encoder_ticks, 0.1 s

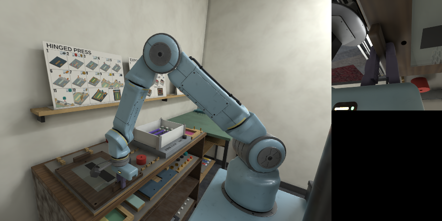R joints -34 44 -12 115 15 27 89, 479 196 842, 0 0 -100, 100 -1 0, 12. Torso joints 541. Base. Camera 61 528 1254, 54 -81 -21, -82 -57 6
1657,2551,1908,3353,2216,2357,3060,12,541,0,0,2048

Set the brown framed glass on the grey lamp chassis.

1662,2544,1910,3339,2189,2401,3061,0,541,0,0,2048
